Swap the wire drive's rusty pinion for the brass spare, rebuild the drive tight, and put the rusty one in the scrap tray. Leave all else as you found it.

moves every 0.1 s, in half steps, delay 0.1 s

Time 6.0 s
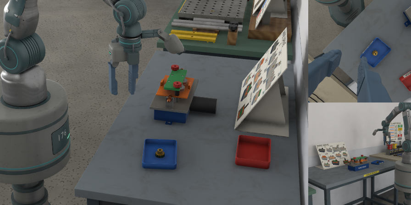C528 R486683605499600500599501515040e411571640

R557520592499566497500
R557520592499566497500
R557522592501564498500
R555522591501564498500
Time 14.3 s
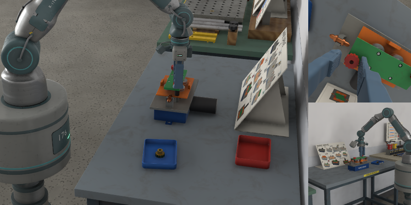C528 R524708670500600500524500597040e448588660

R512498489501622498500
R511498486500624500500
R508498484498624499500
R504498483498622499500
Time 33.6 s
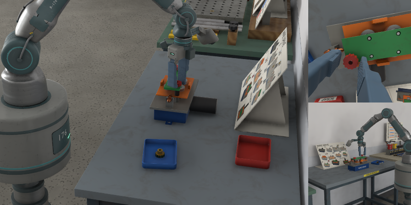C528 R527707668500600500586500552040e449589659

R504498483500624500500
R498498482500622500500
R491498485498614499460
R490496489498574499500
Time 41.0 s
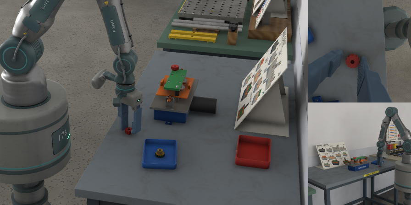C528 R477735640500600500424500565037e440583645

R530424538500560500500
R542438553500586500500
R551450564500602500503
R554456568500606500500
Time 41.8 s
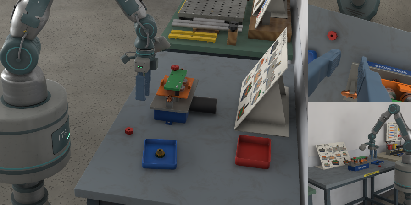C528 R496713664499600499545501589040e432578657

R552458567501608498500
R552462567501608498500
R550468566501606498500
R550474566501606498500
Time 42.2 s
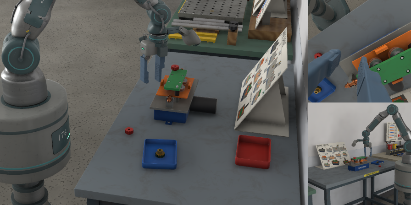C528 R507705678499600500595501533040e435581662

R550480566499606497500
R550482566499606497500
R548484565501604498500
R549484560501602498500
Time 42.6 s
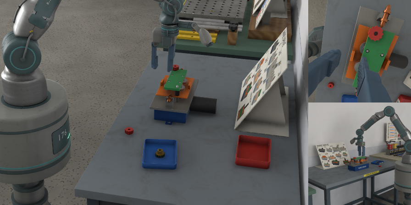C528 R517702692500600500591500458040e442585668

R543486552501586498500
R529488540500564500500
R515492524500540500500
hold
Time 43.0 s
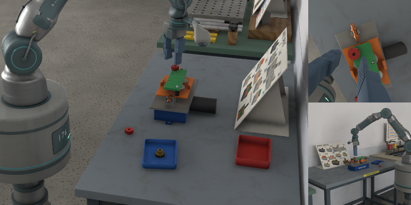C528 R524700701499600500560500420040e446589673

hold
hold
hold
R498514499
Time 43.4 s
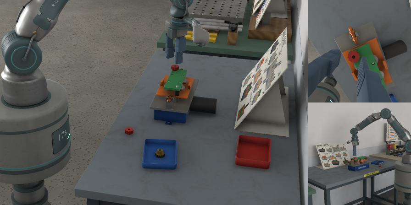C528 R525700701500600500559500419040e446589673

R501530498
R501538498
R498532499
R494520501
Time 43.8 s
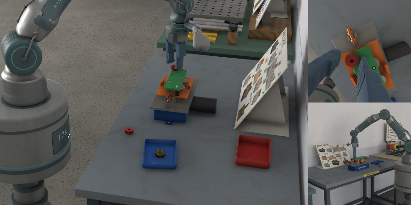C528 R525707701499600500559500420040e449592674

R493506503
hold
hold
hold
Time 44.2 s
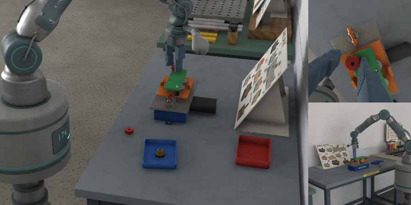C528 R525708702500600500559500420040e450592674

R498496499501500498460
hold
hold
hold
hold
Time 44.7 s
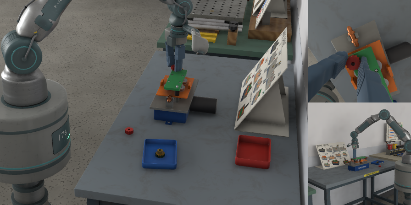C528 R525708702500600500559500419026e449592674

hold
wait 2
R501496503500452500500
R505496508500402500500
R505496510500376500500
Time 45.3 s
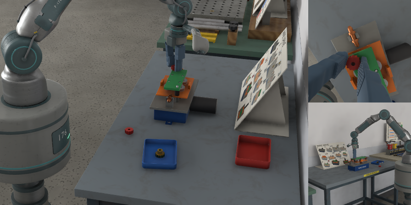C528 R525708702500600500576500434026e450592675

R502496511502376501500
R500496512502378501500
R497496512502378501500
R493496510499378502500
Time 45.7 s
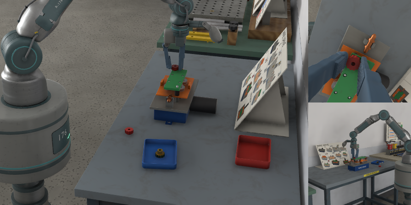C528 R526708705501600500598499518026e450593676

R492496509499376502500
R488496507499376502500
R488496504501376503500
R487496501499378502500
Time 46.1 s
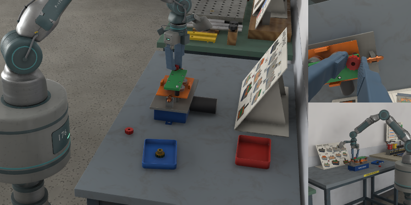C528 R524708707501600500548499588026e449592677

R487496498499378502500
R486496496499376502500
R487496494497376501500
R489496491497378501500
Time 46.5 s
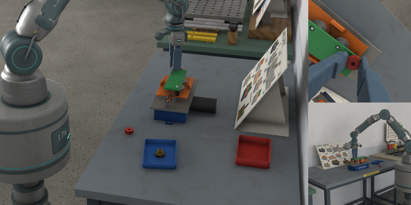C528 R521708707500600501462499593026e447591676

R490496489497378501500
R494496487498376499500
R497496486498376499500
R500496486498376499500
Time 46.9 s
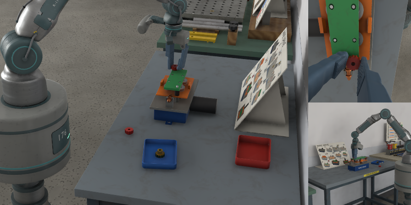C528 R519708705500600501404500529026e446590675

R502496487498378499500
R504496486498378499500
R508496488498378499500
R509496489498376499500
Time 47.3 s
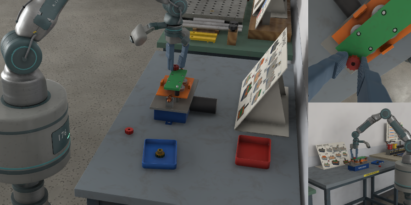C528 R520708702499600501417500444026e447590674

R510496492499376497500
R512496496499378497500
R511496498501386498514
R507496500501426498500
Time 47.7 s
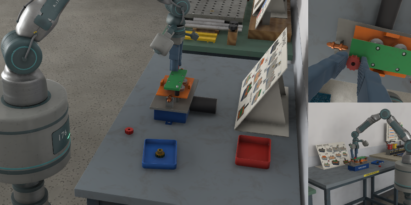C528 R522708701499600500491500400026e448591674

hold
hold
hold
hold
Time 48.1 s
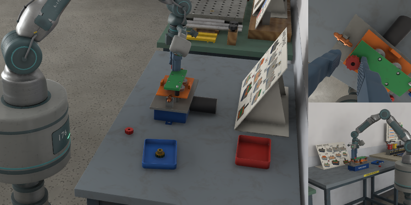C528 R523708701500600500513500401040e448591674

R491496496501550498500
R484496495501600498500
R478498497500624500500
R481498504500624500500
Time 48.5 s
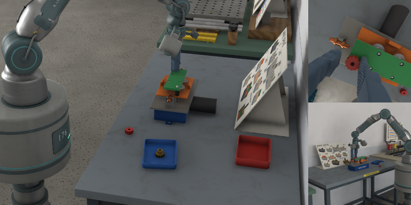C528 R521708701501600500459500409040e447590673

R483498511500624500500
R487496513500624500500
R490498515502624501500
R495498516502622501500
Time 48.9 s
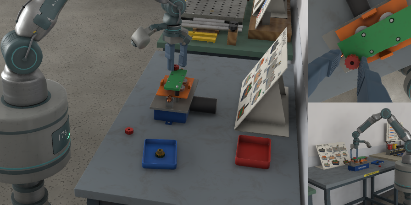C528 R519708703501600499406500465040e446589675

R499498516502622501500
R502496516501622498500
R505498515501624498500
R507498512501624498500
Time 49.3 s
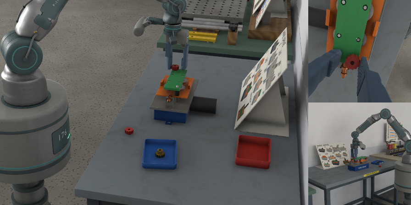C528 R519708707500600499413501550040e446590676

R512498508503624499500
R513496506501622498500
R515496503501622498500
R514496500501622498500
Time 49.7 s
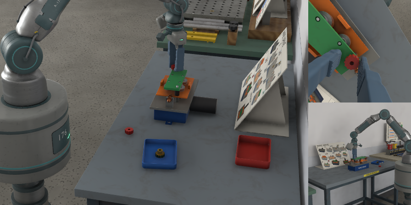C528 R522708709500600499485501599040e448592677

R514498493501624498500
R514498490501624498500
R512498489501622498500
R509498487501622498500
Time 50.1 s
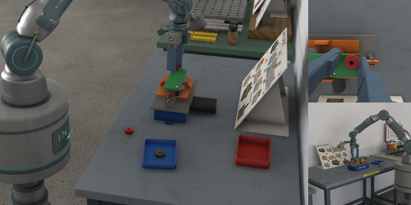C528 R525708707500600500567500574040e451594677

R504496483498622499500
R500496481498622499500
R499496480498622499500
R495498482499624497500
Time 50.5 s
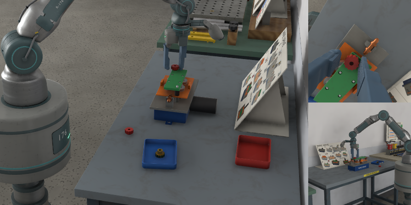C528 R527708704500600500600500495040e451594675

R488498485500624500500
R482496491500614500460
R486496496500574500500
hold
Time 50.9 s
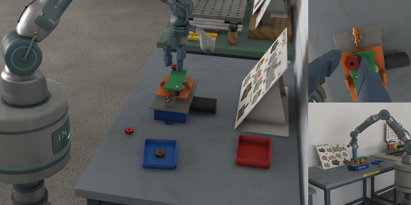C528 R525708702500600501563500422039e449592674

hold
hold
hold
hold
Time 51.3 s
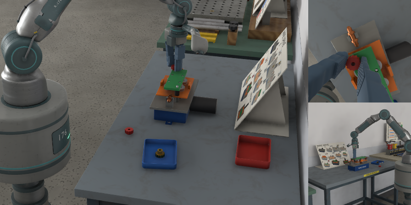C528 R525708702501600500559500419026e449592674

hold
R501498503499452502500
R505498508499402502500
R503498509502378501500
R502498511502376501500
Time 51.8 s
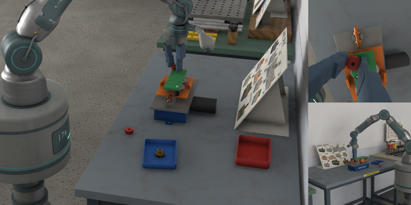C528 R525708703500600499588499453026e450593675

R500498512502376501500
R495498511502378501500
R493498510501378503500
R492498509501376503500
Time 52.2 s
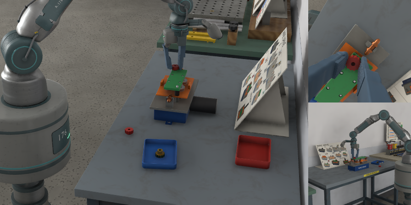C528 R525708706501600500592499538026e450593676

R488498507501376503500
R487498506499378502500
R486498503499378502500
R486498500499376502500
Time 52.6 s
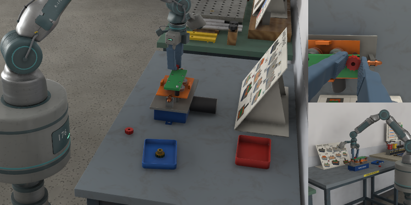C528 R523708708501600500528499596026e448592677

R486498496499376502500
R487498494499378502500
R489498491497378501500
R490498489497376501500
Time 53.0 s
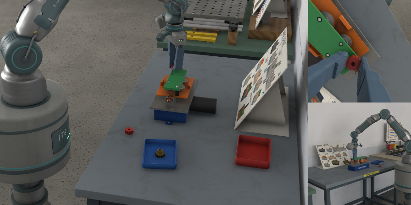C528 R520708707500600501435499576026e447591676

R493498488497376501500
R494498487497376501500
R499498487498378499500
R502498487498378499500
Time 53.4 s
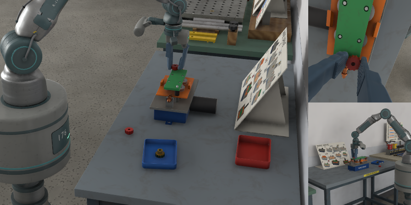C528 R519708705500600501400500507026e446590675

R504498486498376499500
R506498487498376499500
R508498491499378497500
R510498492499378497500
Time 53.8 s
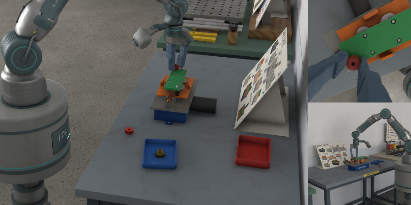C528 R520708702499600500431500427026e447590674

R510498495499378497500
R511498498499386497514
R506498499501426498500
R500498500501470498500
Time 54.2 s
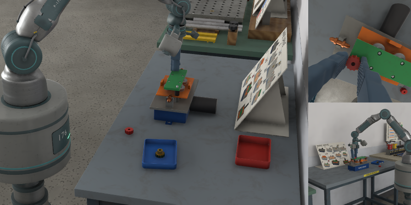C528 R523708701499600500508500400026e448591674

R498498499
hold
hold
hold
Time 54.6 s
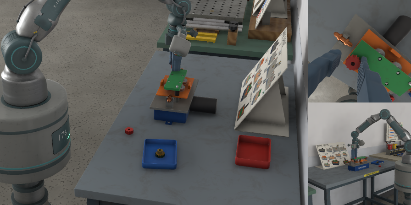C528 R523708701500600500513500401040e448591674

hold
R492498497500550500500
R486498496500600500500
R479496499500624500500
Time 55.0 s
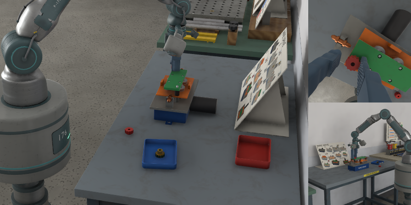C528 R522708701500600500479500402040e448590673

R481496504500624500500
R483496511500624500500
R487498513500622500500
R491496513500622500500
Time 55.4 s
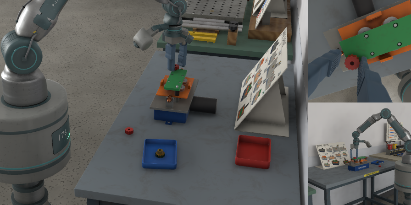C528 R519708703500600500411500455040e446589674

R495496516500624500500
R499498516501624498500
R502498516501622498500
R506498513503622499500
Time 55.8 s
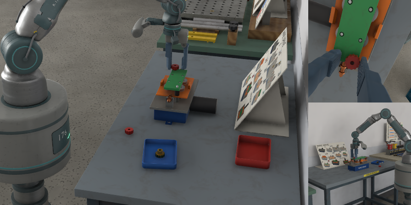C528 R519708706500600499409501541040e446590676

R508496513503622499500
R511498509501624498500
R513498506501624498500
R515498503501622498500
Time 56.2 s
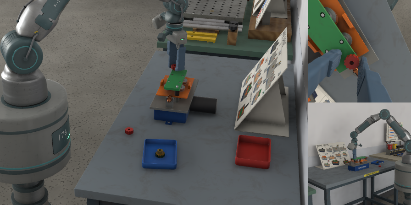C528 R521708709500600499474501597040e448592677

R516496498501622498500
R513496494501622498500
R514496490501624498500
R511498486501624498500
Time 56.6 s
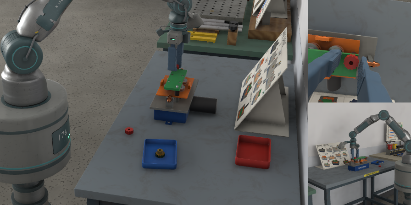C528 R525708708500600500559500581040e450594677

R510498485499622497500
R505496484499622497500
R501496484498622499500
R496496481500622500500
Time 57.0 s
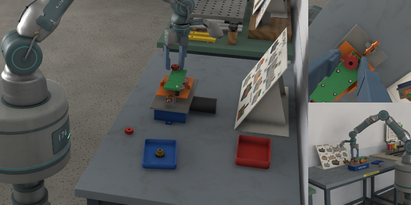C528 R527708704500600500600500495040e451594676

R493498481500622500500
R488496485499624497500
R484498492498616499460
R486496496500574500500
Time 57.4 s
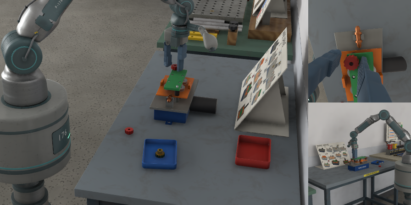C528 R525708702501600500568500427040e449592674

R492498497
hold
hold
hold
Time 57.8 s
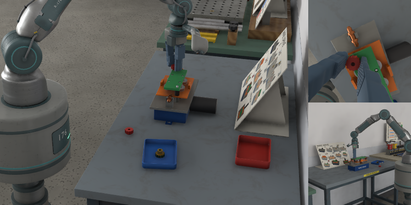C528 R525708702501600500559500419026e449592674

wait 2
R501498503499452502500
R505498508499402502500
R505498510500378500500
R502498511502378501500
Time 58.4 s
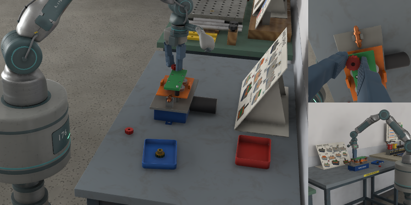C528 R525708703500600499588499453026e450593675

R500498512502376501500
R497498512502376501500
R493496510502378501500
R492496509501378503500
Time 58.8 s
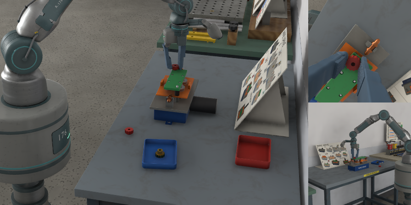C528 R525708706501600499592499539026e450593676

R488498507501376503500
R487498506501376503500
R486498503499376502500
R486498500499378502500
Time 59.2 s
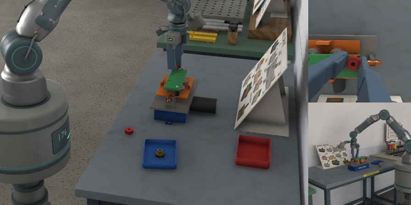C528 R523708708501600500517500599026e448592677

R488496497499378502500
R487496494499376502500
R489496491499376502500
R492496490497378501500
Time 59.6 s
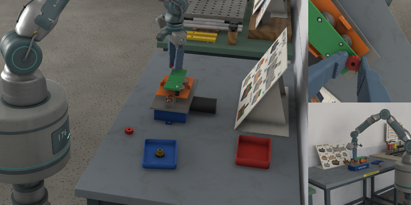C528 R520708707500600501443500582026e447591676

R493496488497378501500
R496496488498376499500
R499496487500376500500
R502496487498376499500
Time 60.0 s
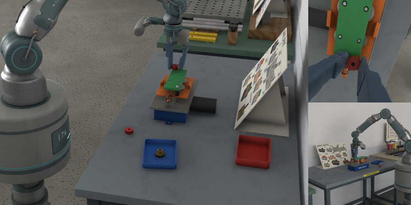C528 R519708705500600500400500507026e446590675

R505496489498378499500
R507496490498378499500
R508496491498378499500
R510496492498376499500
